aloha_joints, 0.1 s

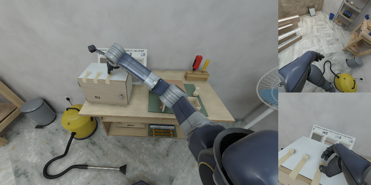R joints 11 77 -53 67 26 -79 71, 707 -52 255, 30 30 -90, 89 -42 16, 22, tips 15 28 124, 24 65 126, 6 65 125, -10 40 66, -21 39 60. L joints 100 82 -51 136 65 -115 153, 328 436 288, 78 5 -62, 37 -84 39, 96, tips 15 12 123, 21 -106 124, 4 -106 125, -13 -107 122, -28 -104 102. Torso joints 581. Base. Head -20 43. Camera 111 -27 598, 69 -25 -68, -34 -94 0
[1.753, 1.425, -0.882, 2.367, 1.141, -2.014, 2.671, 1.00, 0.015, 0.012, 0.123, 0.021, -0.106, 0.124, 0.004, -0.106, 0.125, -0.013, -0.107, 0.122, -0.028, -0.104, 0.102, 0.185, 1.346, -0.919, 1.173, 0.451, -1.372, 1.244, 0.23, 0.015, 0.028, 0.124, 0.024, 0.065, 0.126, 0.006, 0.065, 0.125, -0.010, 0.040, 0.066, -0.021, 0.039, 0.060, 0.581, 0.000, 0.000, 0.000, -0.349, 0.749]

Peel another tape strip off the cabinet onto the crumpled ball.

[1.754, 1.424, -0.882, 2.367, 1.141, -2.013, 2.670, 1.00, 0.015, 0.012, 0.123, 0.021, -0.106, 0.124, 0.004, -0.106, 0.125, -0.013, -0.107, 0.122, -0.028, -0.104, 0.102, 0.199, 1.308, -0.938, 1.185, 0.433, -1.341, 1.259, 0.23, 0.015, 0.029, 0.125, 0.024, 0.065, 0.126, 0.006, 0.066, 0.126, -0.010, 0.040, 0.066, -0.021, 0.039, 0.060, 0.581, 0.000, 0.000, 0.000, -0.349, 0.749]
